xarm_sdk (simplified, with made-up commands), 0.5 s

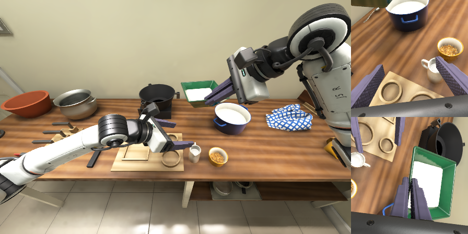R 498 -119 257, 46 40 -80, 83 12 54, 6. L 458 -22 122, 45 -65 -61, -83 -56 -1, 106. Base. Head 0 42. Camera 154 0 489, 74 0 -67, 0 -100 0
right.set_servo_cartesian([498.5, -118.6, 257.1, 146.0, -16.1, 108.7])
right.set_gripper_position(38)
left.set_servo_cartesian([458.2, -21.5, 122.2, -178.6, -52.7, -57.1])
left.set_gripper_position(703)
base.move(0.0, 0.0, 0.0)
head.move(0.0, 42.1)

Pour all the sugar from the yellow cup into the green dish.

right.set_servo_cartesian([498.0, -118.4, 259.1, 145.0, -16.0, 109.0])
right.set_gripper_position(3)
left.set_servo_cartesian([404.6, -107.6, 102.3, -180.0, -50.4, -73.0])
